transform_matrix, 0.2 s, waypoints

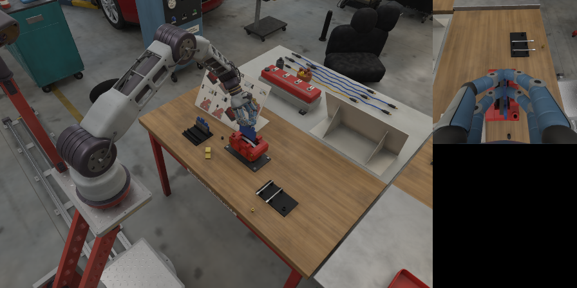R 766 -82 232, -3 -65 -76, -100 4 0, 0, tips 18 -5 145, 18 4 145, -18 7 146, -18 -7 146. Base. Camera -18 -668 1149, 47 48 -74, 71 -70 -1
matrix: -0.025 -0.999 -0.028 0.766 -0.763 0.037 -0.646 -0.082 0.646 0.005 -0.763 0.232; gripper: 0.000; thumb: 0.018 -0.005 0.145; index: 0.018 0.004 0.145; middle: -0.018 0.007 0.146; ring: -0.018 -0.007 0.146
base: 0.000 0.000 0.000

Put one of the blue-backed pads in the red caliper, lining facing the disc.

matrix: -0.042 -0.999 0.006 0.761 -0.763 0.028 -0.646 -0.087 0.645 -0.032 -0.764 0.230; thumb: 0.018 0.019 0.129; index: 0.018 -0.032 0.118; middle: -0.018 -0.032 0.117; ring: -0.018 0.033 0.118
